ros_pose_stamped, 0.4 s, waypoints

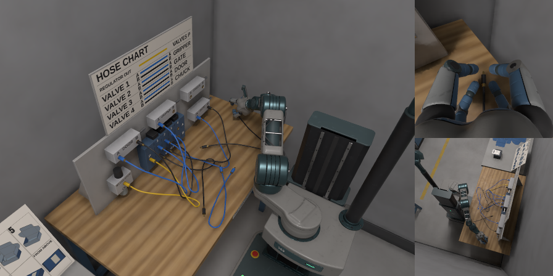R -503 -573 58, -42 -67 -62, -37 75 -56, 38, tips 0 -29 157, 28 0 157, 0 29 158, -29 0 157. Base. Camera 788 41 1146, -62 -39 -69, -54 84 1
pose: {position: {x: -0.5033, y: -0.5735, z: 0.0579}, orientation: {x: 0.101, y: -0.893, z: 0.342, w: 0.274}}
gripper: {position: 0.0383}
thumb: {thumb_x: 0.0000, thumb_y: -0.0285, thumb_z: 0.1575}
index: {index_x: 0.0284, index_y: 0.0000, index_z: 0.1572}
middle: {middle_x: 0.0000, middle_y: 0.0287, middle_z: 0.1576}
ring: {ring_x: -0.0287, ring_y: 0.0000, ring_z: 0.1572}
base: {forward: 0.0000, left: 0.0000, turn_left: 0.000}

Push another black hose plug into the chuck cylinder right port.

pose: {position: {x: -0.5094, y: -0.5849, z: 0.0283}, orientation: {x: 0.105, y: -0.893, z: 0.343, w: 0.272}}
gripper: {position: 0.0385}
thumb: {thumb_x: 0.0000, thumb_y: -0.0283, thumb_z: 0.1576}
index: {index_x: 0.0285, index_y: 0.0000, index_z: 0.1571}
middle: {middle_x: 0.0000, middle_y: 0.0294, middle_z: 0.1576}
ring: {ring_x: -0.0291, ring_y: 0.0000, ring_z: 0.1577}
